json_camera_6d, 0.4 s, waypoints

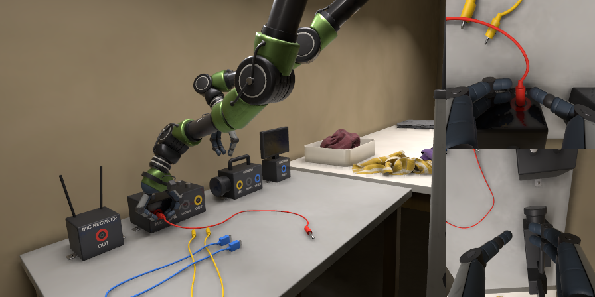R 8 9 1056, 8 98 18, -68 -8 73, 27, tips 0 -23 146, 12 21 146, -12 21 146. L -176 205 884, 8 98 16, -79 17 -59, 25, tips 0 22 130, 12 -21 131, -12 -21 131. Base. Camera 385, -7 -98 -18
{"right": {"position": [0.008, 0.009, 1.056], "rotation": [-0.732, 0.176, -0.659, -0.677, -0.078, 0.732], "gripper": 0.027, "thumb": [0.000, -0.023, 0.146], "index": [0.012, 0.021, 0.146], "middle": [-0.012, 0.021, 0.146]}, "left": {"position": [-0.176, 0.205, 0.884], "rotation": [0.609, 0.080, -0.789, -0.789, 0.166, -0.592], "gripper": 0.025, "thumb": [0.000, 0.022, 0.130], "index": [0.012, -0.021, 0.131], "middle": [-0.012, -0.021, 0.131]}, "base": [0.000, 0.000, 0.000]}

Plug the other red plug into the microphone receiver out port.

{"right": {"position": [0.008, 0.009, 1.056], "rotation": [-0.732, 0.176, -0.659, -0.677, -0.078, 0.732], "gripper": 0.027, "thumb": [0.000, -0.022, 0.146], "index": [0.012, 0.021, 0.146], "middle": [-0.012, 0.021, 0.146]}, "left": {"position": [-0.159, 0.182, 0.861], "rotation": [0.626, 0.074, -0.776, -0.775, 0.169, -0.609], "gripper": 0.025, "thumb": [0.000, 0.021, 0.130], "index": [0.012, -0.021, 0.131], "middle": [-0.012, -0.020, 0.131]}, "base": [0.000, 0.000, 0.000]}
